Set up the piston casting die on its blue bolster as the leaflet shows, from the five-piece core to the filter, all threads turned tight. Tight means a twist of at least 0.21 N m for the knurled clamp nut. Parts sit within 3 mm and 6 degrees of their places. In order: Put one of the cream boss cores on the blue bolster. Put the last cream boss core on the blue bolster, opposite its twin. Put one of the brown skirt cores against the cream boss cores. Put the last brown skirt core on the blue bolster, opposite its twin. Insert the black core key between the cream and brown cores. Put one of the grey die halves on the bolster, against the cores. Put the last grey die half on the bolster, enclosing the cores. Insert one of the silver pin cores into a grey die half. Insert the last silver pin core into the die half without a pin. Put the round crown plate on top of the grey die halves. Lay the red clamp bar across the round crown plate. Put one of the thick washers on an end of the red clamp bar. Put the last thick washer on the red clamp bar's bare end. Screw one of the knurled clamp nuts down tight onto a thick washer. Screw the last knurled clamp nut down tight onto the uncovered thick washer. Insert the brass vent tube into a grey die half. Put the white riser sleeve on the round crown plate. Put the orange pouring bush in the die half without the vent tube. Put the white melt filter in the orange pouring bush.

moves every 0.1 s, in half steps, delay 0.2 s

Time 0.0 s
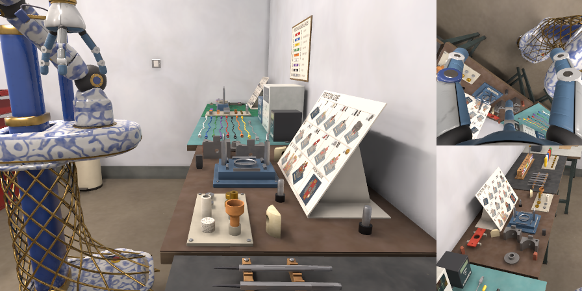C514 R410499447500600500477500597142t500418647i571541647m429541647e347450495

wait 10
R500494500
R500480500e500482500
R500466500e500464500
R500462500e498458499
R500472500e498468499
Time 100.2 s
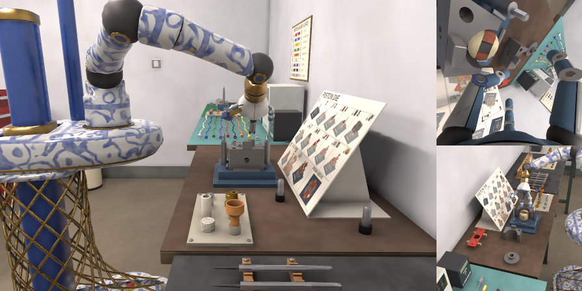C514 R527544496500576566501434576091t500492647i566538647m434538647e457469431

R513548580477500499500
R508562555484500500500e552506547
R505560528493500499500
R502546510
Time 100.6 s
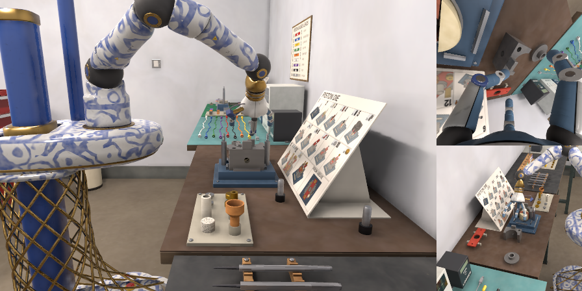C514 R530553515500586552501448586091t500492647i566538647m434538647e470465444

R499524502498500499500
R499508502
hold
hold
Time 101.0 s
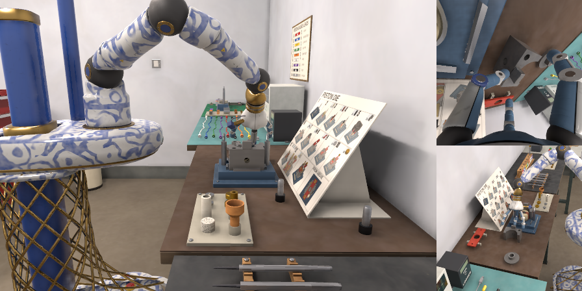C514 R530561517500587550500450587091t500492647i566538647m434538647e473468446

Rt500489500
Rt500487500
Rt500486500
hold
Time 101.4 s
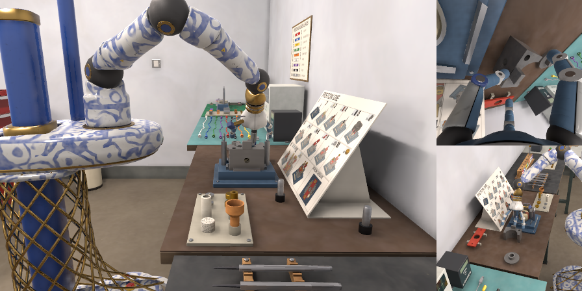C514 R530561517500587550500450587095t500487647i566538647m434538647e473468446

hold
Rt500498500
hold
hold
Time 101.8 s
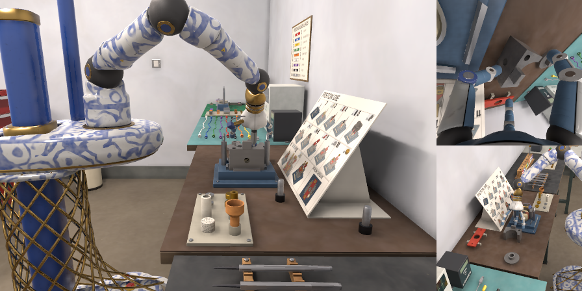C514 R530561517500587550501450587102t500475647i566538647m434538647e473468446

hold
R499508507
R500518516
R500532521
R500538524
R499534520
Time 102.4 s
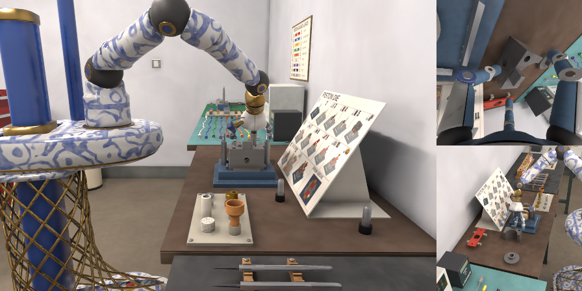C514 R530564519500587550501450587102t500475647i566538647m434538647e475470447

R498528514
R499516507
hold
hold
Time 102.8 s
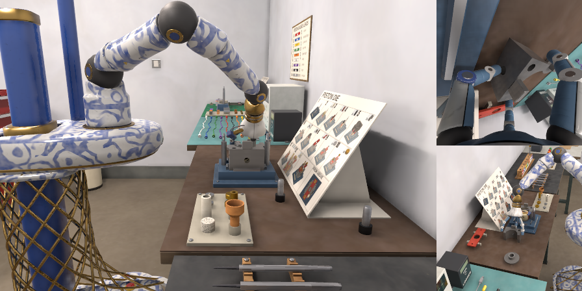C514 R530570523500587550501450587102t500475647i566538647m434538647e478473449

hold
Rt500506500i497498500m504498500
hold
Rt500506500i497498500m504498500
Rt500506500i497498500m504498500
